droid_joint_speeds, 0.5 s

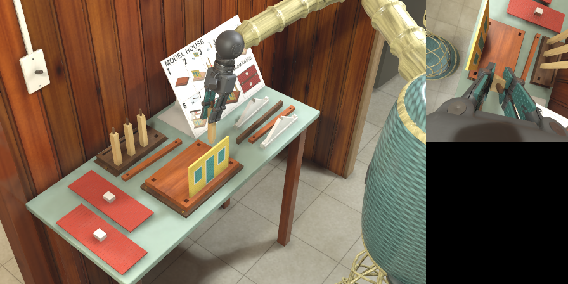R joints 110 54 64 113 104 57 -21, 709 -178 210, 11 34 -93, 96 -28 1, 19. Torso joints 666. Camera 168 1061 1302, 30 -68 -67, -92 -40 0

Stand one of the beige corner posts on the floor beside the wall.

[-0.02, 0.11, -0.09, 0.30, -0.24, -0.11, 0.24, 1.00, 0.001]
